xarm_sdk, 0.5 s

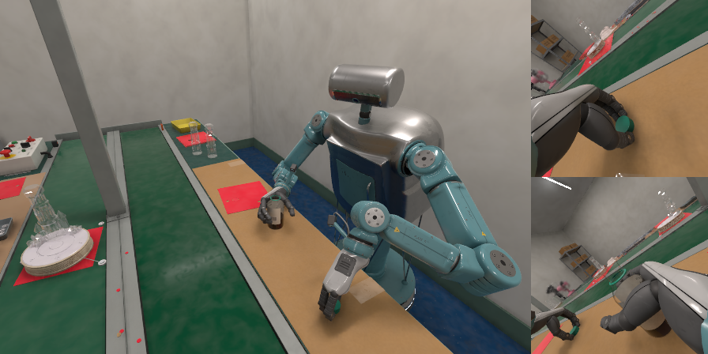R 550 61 69, 14 98 -11, 99 -14 0, 60, tips 15 10 124, 21 86 126, 4 83 125. L 580 350 14, 0 0 -100, -91 -42 0, 30, tips 16 -23 124, 24 -66 125, 6 -68 125. Camera 896 640 567, -40 -78 -47, -89 46 -2
right.set_servo_cartesian([550.5, 61.1, 68.6, -179.0, -83.9, 80.9])
right.set_gripper_position(534)
right.move_thumb(15.5, 9.5, 124.5)
right.move_index(20.9, 86.3, 125.7)
right.move_middle(4.3, 83.4, 125.3)
left.set_servo_cartesian([579.6, 350.2, 14.2, -179.8, 0.0, -65.3])
left.set_gripper_position(263)
left.move_thumb(15.5, -22.6, 124.3)
left.move_index(23.9, -66.4, 125.5)
left.move_middle(6.5, -68.1, 125.0)

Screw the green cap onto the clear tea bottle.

right.set_servo_cartesian([550.7, 62.0, 68.5, -179.0, -83.8, 80.8])
right.set_gripper_position(404)
right.move_thumb(15.5, 16.9, 124.5)
right.move_index(20.9, 78.9, 125.7)
right.move_middle(4.3, 73.9, 125.3)
left.set_servo_cartesian([579.8, 350.4, 13.7, -179.7, 0.0, -65.3])
left.set_gripper_position(112)
left.move_thumb(15.4, -28.7, 123.6)
left.move_index(23.2, -60.6, 124.7)
left.move_middle(6.5, -64.4, 124.3)
